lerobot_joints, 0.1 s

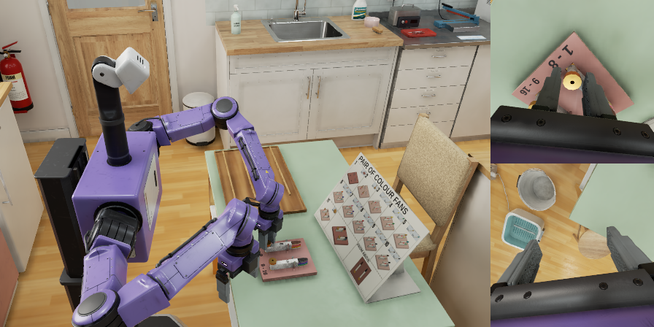R joints 152 78 48 125 -27 -123 129, 383 -317 1052, 0 0 -100, 68 73 0, 94. L joints 106 17 61 93 -53 -78 47, 484 25 858, 0 0 -100, 70 71 0, 33. Torso joints 716. Base. Camera 372 -1056 1910, 3 83 -56, 100 -3 1
{"right_j1.pos": 151.8, "right_j2.pos": 77.7, "right_j3.pos": 48.3, "right_j4.pos": 124.5, "right_j5.pos": -27.1, "right_j6.pos": -123.3, "right_j7.pos": 129.5, "right_grip.pos": 100, "left_j1.pos": 106.0, "left_j2.pos": 16.5, "left_j3.pos": 61.0, "left_j4.pos": 93.0, "left_j5.pos": -52.5, "left_j6.pos": -77.5, "left_j7.pos": 46.6, "left_grip.pos": 35, "t1.pos": 716.2, "forward.pos": 0.0, "left.pos": 0.0, "turn_left.pos": 0.0}

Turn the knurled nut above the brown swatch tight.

{"right_j1.pos": 151.8, "right_j2.pos": 77.8, "right_j3.pos": 48.3, "right_j4.pos": 124.6, "right_j5.pos": -27.1, "right_j6.pos": -123.3, "right_j7.pos": 129.4, "right_grip.pos": 100, "left_j1.pos": 110.4, "left_j2.pos": 13.9, "left_j3.pos": 55.8, "left_j4.pos": 93.1, "left_j5.pos": -49.1, "left_j6.pos": -72.3, "left_j7.pos": 73.7, "left_grip.pos": 35, "t1.pos": 716.1, "forward.pos": 0.1, "left.pos": -0.1, "turn_left.pos": 0.0}
